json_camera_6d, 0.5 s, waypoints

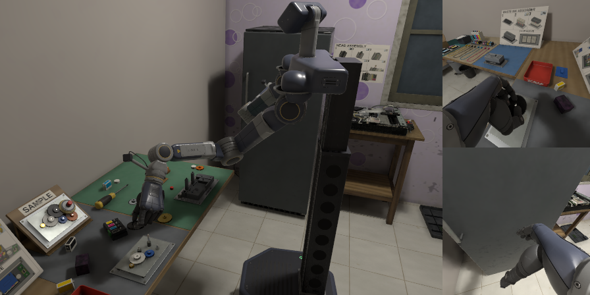R 319 -263 2083, -33 60 73, 79 -24 56, 96, tips 15 -12 123, 21 106 124, 4 106 125, -13 107 122, -28 104 102. L -267 238 964, -47 87 18, -37 -38 85, 6, tips 17 -31 107, 19 -61 108, 7 -44 68, -10 -41 60, -21 -41 54. Base. Camera 733, 1 -92 -40
{"right": {"position": [0.319, -0.263, 2.083], "rotation": [-0.513, -0.762, 0.395, 0.791, -0.242, 0.562], "gripper": 0.096, "thumb": [0.015, -0.012, 0.123], "index": [0.021, 0.106, 0.124], "middle": [0.004, 0.106, 0.125], "ring": [-0.013, 0.107, 0.122], "little": [-0.028, 0.104, 0.102]}, "left": {"position": [-0.267, 0.238, 0.964], "rotation": [-0.800, -0.332, -0.499, -0.374, -0.375, 0.848], "gripper": 0.006, "thumb": [0.017, -0.031, 0.107], "index": [0.019, -0.061, 0.108], "middle": [0.007, -0.044, 0.068], "ring": [-0.010, -0.041, 0.060], "little": [-0.021, -0.041, 0.054]}, "base": [0.000, 0.000, 0.000]}

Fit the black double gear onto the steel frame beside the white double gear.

{"right": {"position": [0.318, -0.262, 2.084], "rotation": [-0.514, -0.762, 0.395, 0.791, -0.242, 0.562], "gripper": 0.096, "thumb": [0.015, -0.012, 0.123], "index": [0.021, 0.106, 0.124], "middle": [0.004, 0.106, 0.125], "ring": [-0.013, 0.107, 0.122], "little": [-0.028, 0.104, 0.102]}, "left": {"position": [-0.266, 0.247, 0.970], "rotation": [-0.801, -0.332, -0.498, -0.373, -0.374, 0.849], "gripper": 0.002, "thumb": [0.018, -0.033, 0.105], "index": [0.018, -0.057, 0.107], "middle": [0.007, -0.044, 0.067], "ring": [-0.011, -0.041, 0.061], "little": [-0.021, -0.041, 0.055]}, "base": [0.000, 0.000, 0.000]}
